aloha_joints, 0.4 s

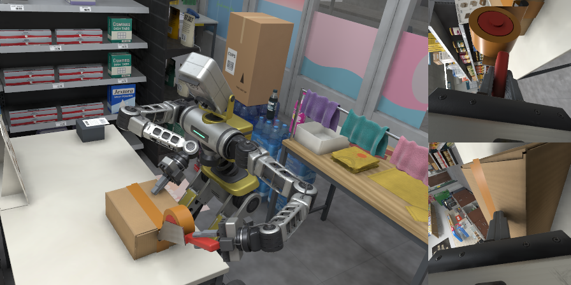R joints 99 -5 -96 116 -137 102 30, 382 106 117, 82 13 -57, -58 6 -82, 0. L joints 81 88 -75 71 -24 73 -4, 468 464 197, 56 -76 -33, 3 42 -91, 22. Torso joints 269. Base. Camera 1046 1094 956, -61 -65 -46, -77 63 12
[1.407, 1.528, -1.311, 1.236, -0.425, 1.277, -0.075, 0.20, 1.721, -0.094, -1.682, 2.030, -2.386, 1.777, 0.518, 0.00, 0.269, 0.000, 0.000, 0.000]

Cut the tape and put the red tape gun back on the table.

[1.386, 1.519, -1.322, 1.230, -0.371, 1.284, -0.090, 0.00, 1.711, -0.090, -1.689, 2.025, -2.386, 1.756, 0.514, 0.00, 0.268, 0.000, 0.000, 0.000]
